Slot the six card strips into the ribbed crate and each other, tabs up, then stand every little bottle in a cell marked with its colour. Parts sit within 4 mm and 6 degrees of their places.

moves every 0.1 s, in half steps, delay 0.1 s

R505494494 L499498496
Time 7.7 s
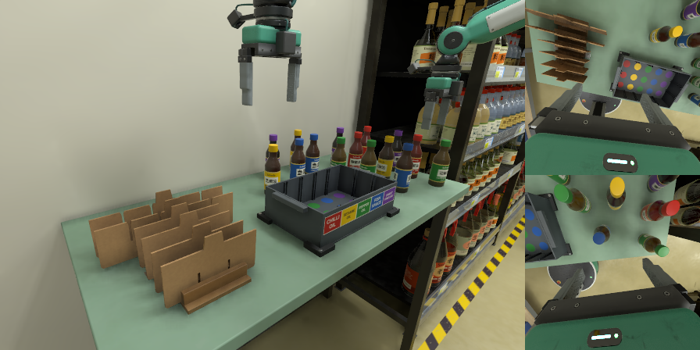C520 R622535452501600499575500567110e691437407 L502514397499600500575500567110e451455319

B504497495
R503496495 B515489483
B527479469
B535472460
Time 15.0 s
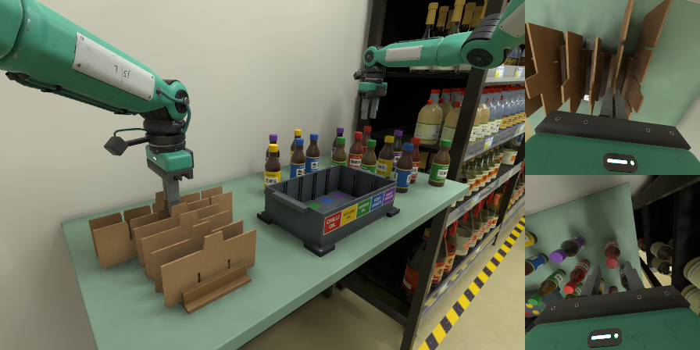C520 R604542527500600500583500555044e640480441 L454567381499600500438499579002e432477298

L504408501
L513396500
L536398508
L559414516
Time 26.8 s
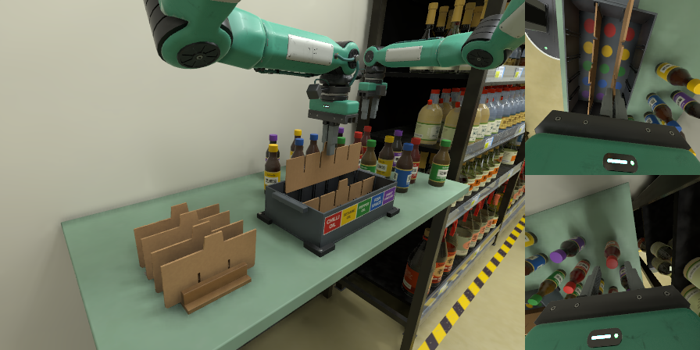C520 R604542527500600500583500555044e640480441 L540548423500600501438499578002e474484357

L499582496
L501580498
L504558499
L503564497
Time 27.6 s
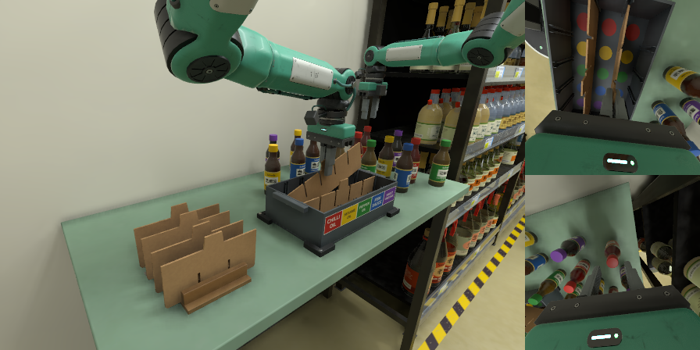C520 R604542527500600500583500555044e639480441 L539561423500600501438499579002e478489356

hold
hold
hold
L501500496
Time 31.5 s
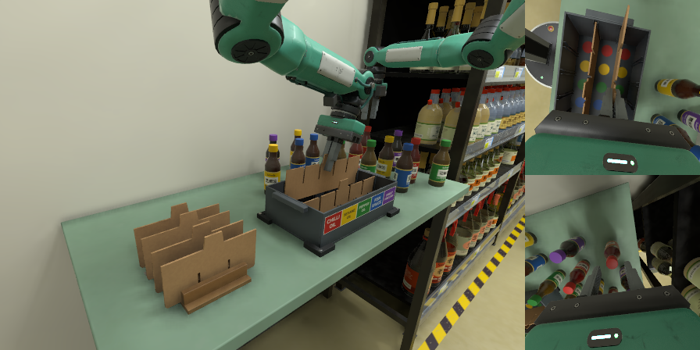C520 R604542527500600500583500555044e640481441 L538560422471593478438499579002e493482368

L501540496500500500500
L501518498
hold
hold
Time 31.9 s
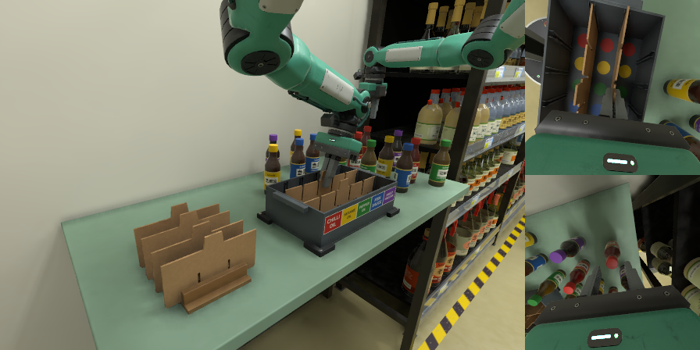C520 R604542527500600500583500555044e640481441 L538569422472594479438499579002e497486367

hold
L499496498500500500520
hold
L499496498
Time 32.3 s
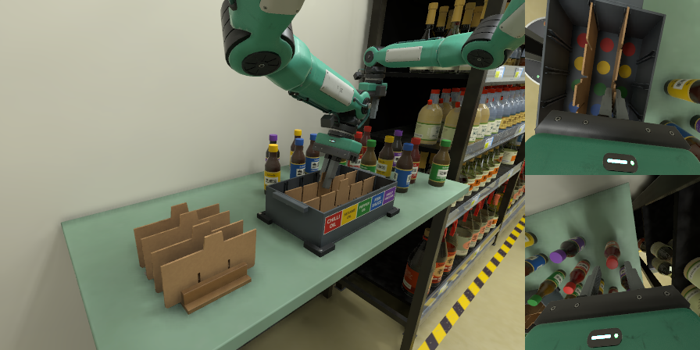C520 R604542527500600500583500555044e640481441 L538569422472594479438499579015e497486367

hold
L499490496e506502500
L499464496e494494502
L497436497
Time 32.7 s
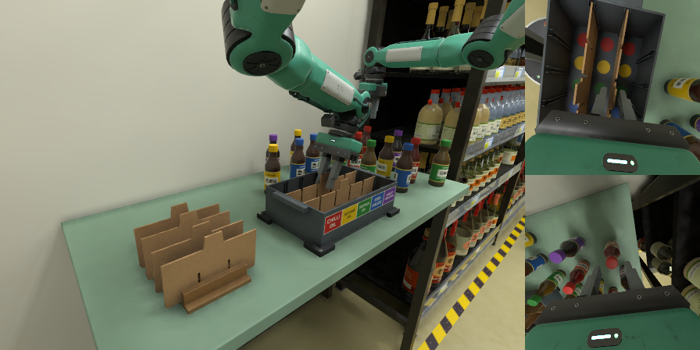C520 R604542527500600500583500555044e640481441 L538569422472594479438499579022e497486367

L489408493
L476402484501500498500
L446428466503500495500
L420462449506500492500
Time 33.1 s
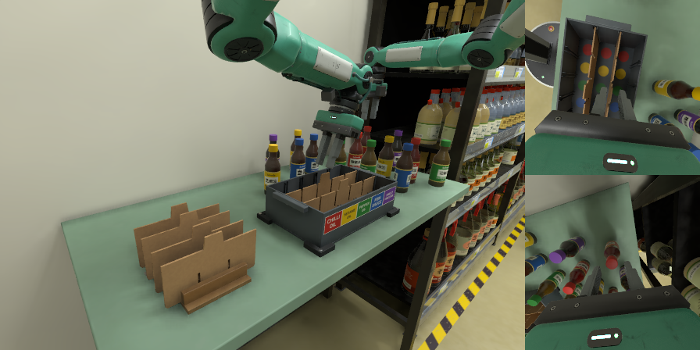C520 R604542527500600500583500555044e640480441 L537552421472594479438499579022e488480367

L404490439508500491500
L400504438507498489500
L402510438505498490500e402506417
L404510439507500489500
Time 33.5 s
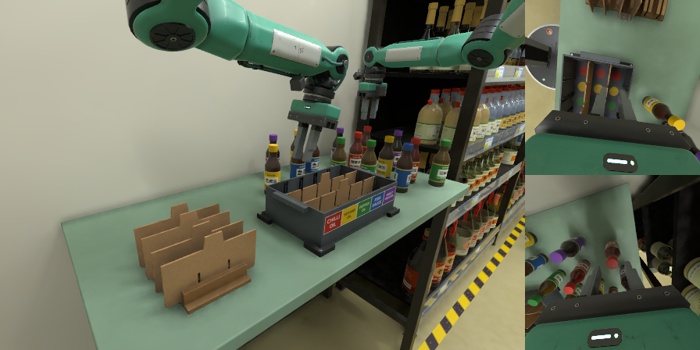C520 R604542527500600500583500555044e640480441 L519548410478596485438499579022e465478355

L404510439507500489500
L402510440507500489500
L402512438508500491500
L402512438508500491500
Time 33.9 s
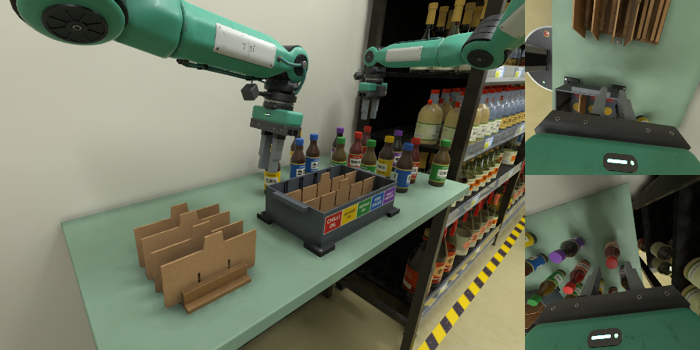C520 R604542527500600500583500555044e640481441 L499550398486598490438499579022e446478335

L402510440507500489500
L403508442507500489500
L402508440507500489500
L407510441507500489500
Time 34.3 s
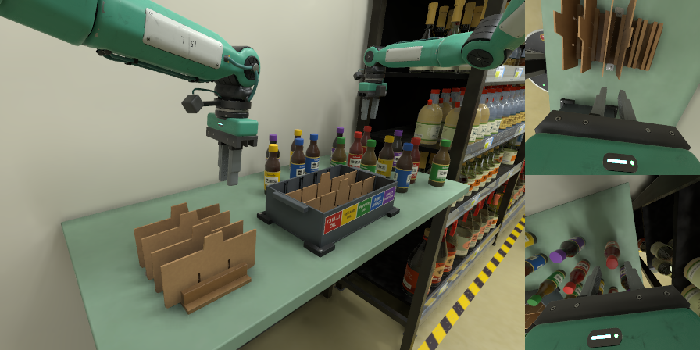C520 R604542527500600500583500555044e640481441 L479553385493600496438499579022e434473312

L420508449506498492500
L436506461505498494500
L464502478503500497500
hold
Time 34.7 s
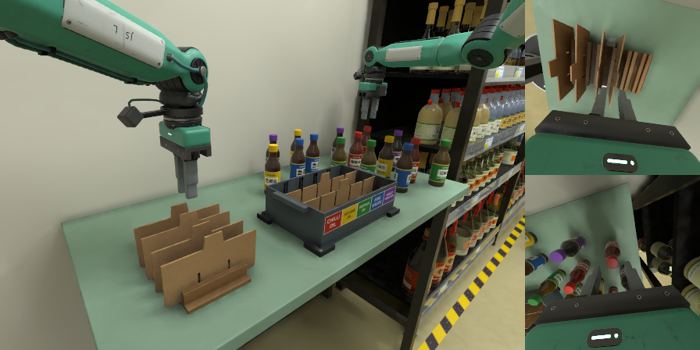C520 R604542527500600500583500555044e640481441 L462555375499600500438499578022e428469294

hold
hold
hold
hold
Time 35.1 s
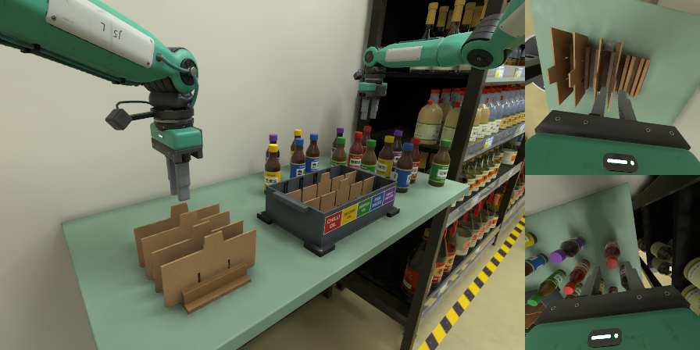C520 R604542527500600500583500555044e640481441 L460555374499600501438499578022e428468292

L502500499
hold
hold
L501504498
L498532494
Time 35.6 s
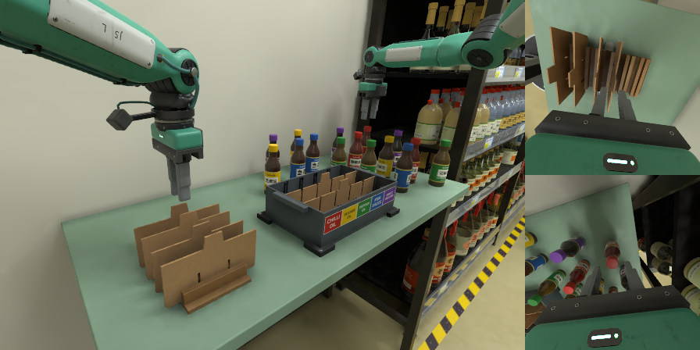C520 R604542527500600500583500555044e640481441 L460555374499600501438499578022e428468293

L498560492
L498560492
L499538496
L499516498
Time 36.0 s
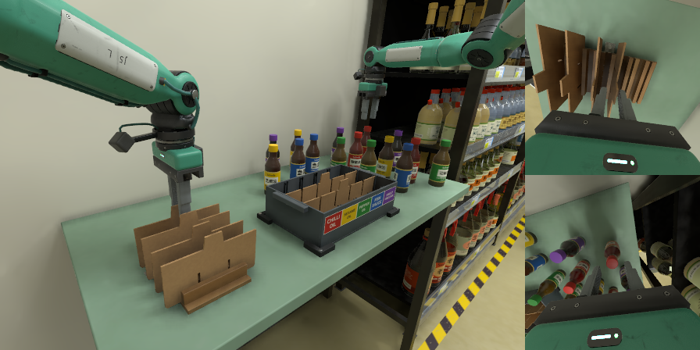C520 R604542527500600500583500555044e640481441 L460564373499600500438499578022e429472293

hold
hold
L501498498500500500478
L499500498
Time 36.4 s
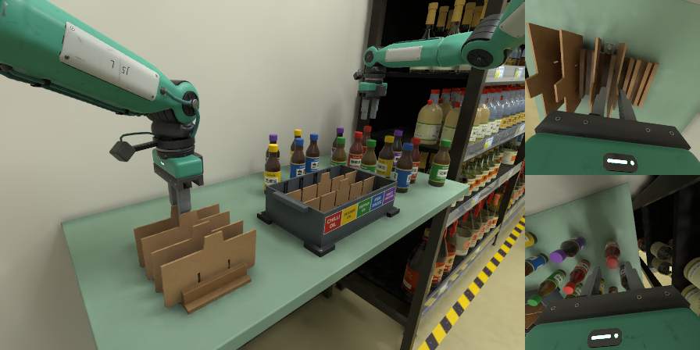C520 R604542527500600500583500555044e640481441 L460567373499600501438499578022e430473294

hold
hold
hold
hold
L499472498
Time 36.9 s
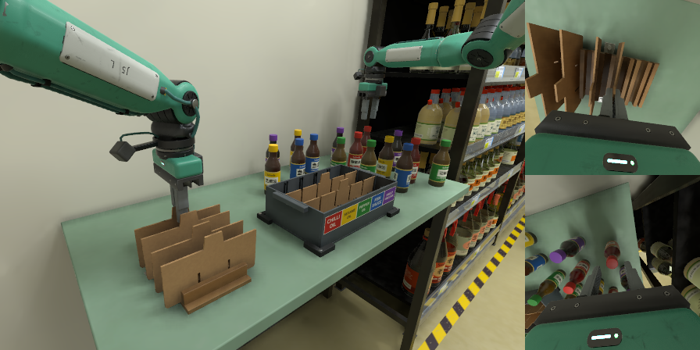C520 R604542527500600500583500555044e640481441 L460567373499600500438499578002e430473294

L499442498
L502414499500502500500e484460494
L509402502500504500500e484456501
L532410515500514500500
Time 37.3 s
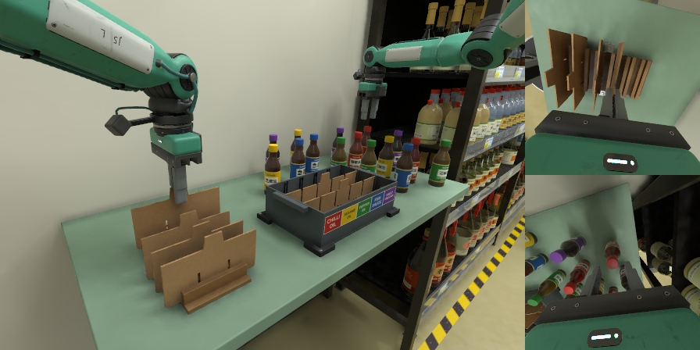C520 R604542527500600500583500555044e640481441 L460554373499600501439499579002e428469292

L557432529500524500500
L575464540498534501500
L582490544498538501500
L587502545500538500500
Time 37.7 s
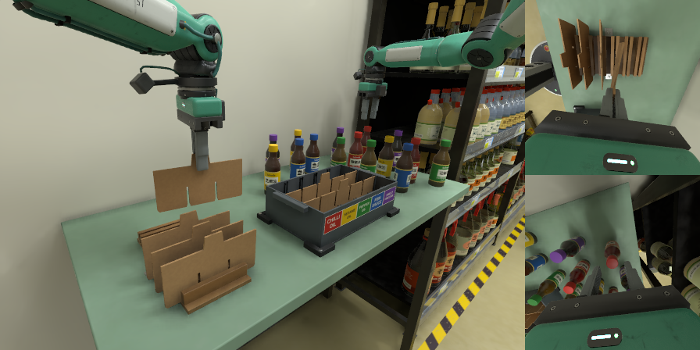C520 R604542527500600500583500555044e640481441 L472543380499600500454500589002e427465299

L586502543502538499500
L586500543502538499500
L584496543500538500500
L584492543500538500500
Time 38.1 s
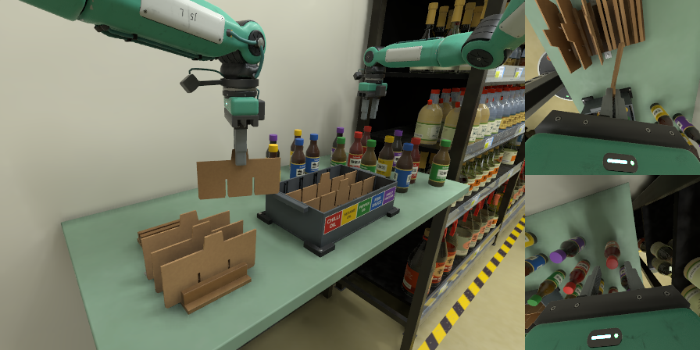C520 R604542527500600500583500555044e640481441 L490543390499600501480499598002e433469316

L584490543500538500500
L584490543500536500500
L584488543502536499500
L584488543502538499500
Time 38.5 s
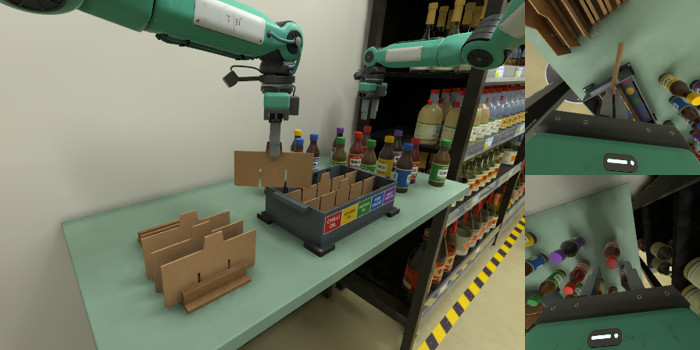C520 R604542527500600500583500555044e640481441 L507542400499600500507500600002e442471333

L582488544500538500500
L584488543500538500500
L584490541500538500500
L584494541502538499500
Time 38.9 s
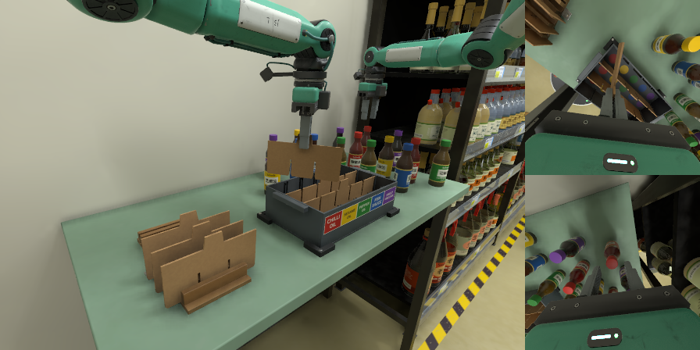C520 R604542527500600500583500555044e640481441 L525540410499600500534500594002e453471349

L582496542502538499500
L582498544502538499500
L584500543500536500500
L584508543500536500500
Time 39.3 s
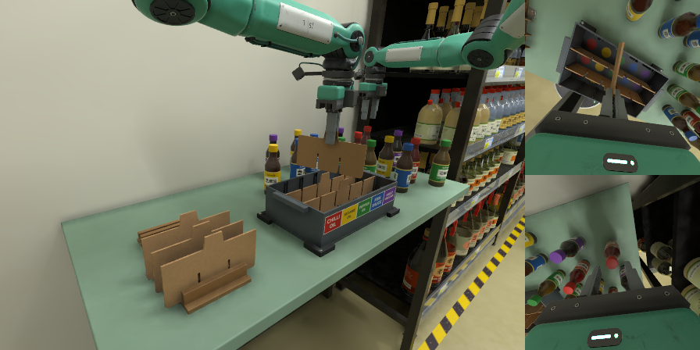C520 R604542527500600500583500555044e640481441 L542539420499600500558500581002e468470362

L582516542502536499500
L571518535502532499500
L556516525500526500500
L529508514500514500500
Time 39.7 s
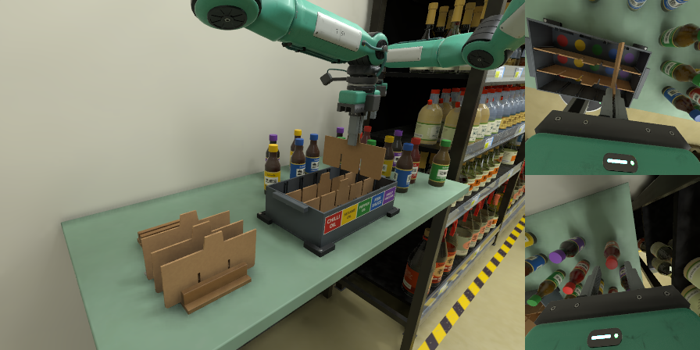C520 R604542527500600500583500555044e640481441 L558543428499600500576501565002e485470371

L509502503
L499498498502500499500
hold
L499500496
